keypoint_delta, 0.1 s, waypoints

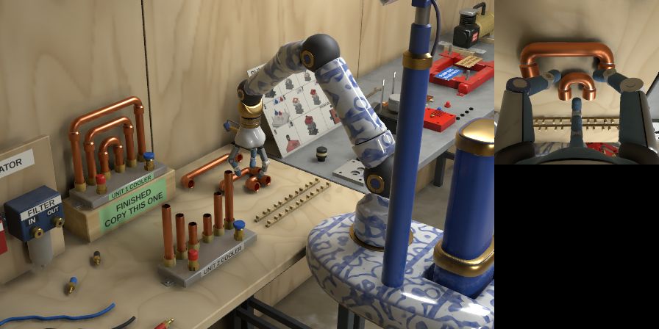R 6 1005 1875, 0 100 1, 94 0 33, 56, tips 0 -36 147, 31 18 147, -31 18 146. Base. Camera 1053, 0 47 88, 100 0 0

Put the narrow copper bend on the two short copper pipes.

R501505500503500501493501499t500505500i496497500m504498500 B500500500
